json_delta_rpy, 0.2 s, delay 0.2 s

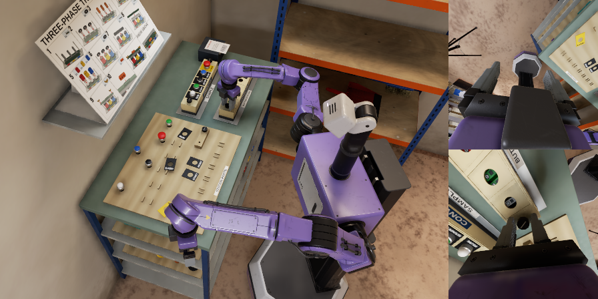R 302 -566 91, 0 0 -100, -60 80 0, 33. L 564 160 320, 0 0 -100, 0 -100 0, 94. Base. Camera 568 611 1397, -13 -58 -81, -98 18 3

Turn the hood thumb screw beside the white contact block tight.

{"right": {"position": {"x": 0.7, "y": -0.3, "z": -0.3}, "rotation": {"roll": 0.1, "pitch": 0.0, "yaw": 24.2}}}
